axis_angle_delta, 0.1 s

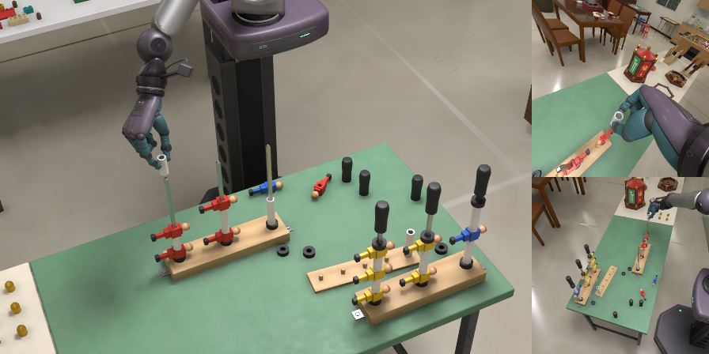R 507 -423 339, 30 17 -94, 49 -87 0, 5, tips 15 33 124, 15 61 125, 7 45 63, -10 43 56, -22 42 51. Base. Camera 1781 -709 1464, -68 28 -68, 41 91 -4

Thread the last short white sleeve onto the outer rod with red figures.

position: 0.2 0.1 -1.0; gripper: 0.0; thumb: 0.1 1.5 -0.5; index: 0.2 -1.4 -0.5; middle: 0.0 0.0 0.0; ring: 0.0 -0.1 0.0; little: 0.0 0.0 0.0
base: 0.0 0.0 0.0
